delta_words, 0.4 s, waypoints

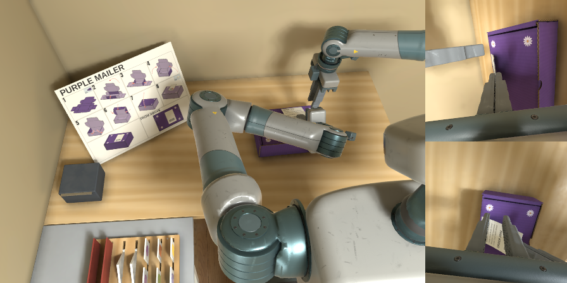R 318 936 789, -4 100 -1, 10 0 -99, 27. L 266 939 720, -9 61 78, 7 79 -61, 0. Base. Camera 1081, -3 83 56, 100 3 0

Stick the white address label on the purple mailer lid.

R left 39 down 22 near 11 tipright 2 L right 1 down 36 near 15 tipaway 0 close 1 B500500500
